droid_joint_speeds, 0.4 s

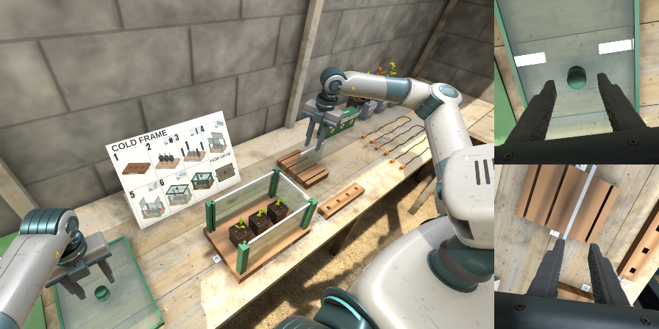R joints 111 45 -98 103 -74 93 -55, 588 -256 1040, 0 0 -100, -93 -37 0, 33. L joints 123 82 -123 109 -86 88 32, 477 543 928, 0 0 -100, 11 -99 0, 58. Torso joints 645. Base. Camera 74 390 1612, 62 -42 -67, -51 -86 7

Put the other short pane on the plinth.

[-0.01, 0.04, -0.06, -0.16, -0.04, -0.01, 0.25, 0.73, 0.00, 0.00, 0.00, 0.00, 0.00, 0.00, 0.00, 0.55, 0.001, 0.000, 0.000, 0.000]
